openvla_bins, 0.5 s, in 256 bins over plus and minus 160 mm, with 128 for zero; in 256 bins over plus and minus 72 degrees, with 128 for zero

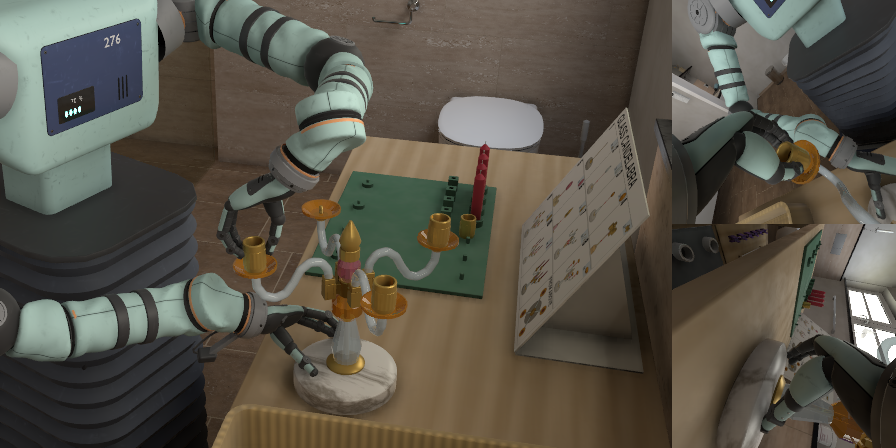R -19 190 1285, 73 68 1, 45 -49 75, 80, tips 2 -6 103, 13 89 104, 3 85 105. L -106 30 1134, -1 88 48, 100 0 2, 23, tips 14 -21 104, 20 -57 105, 5 -57 105. Base. Camera 818, 2 -88 -48

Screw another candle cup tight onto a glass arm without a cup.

128 128 128 128 128 128 248 128 128 128 128 128 128 128 128 128 128 128 128 128 129 128 101 128 139 130 128 120 129 128 120 129 128 128 128
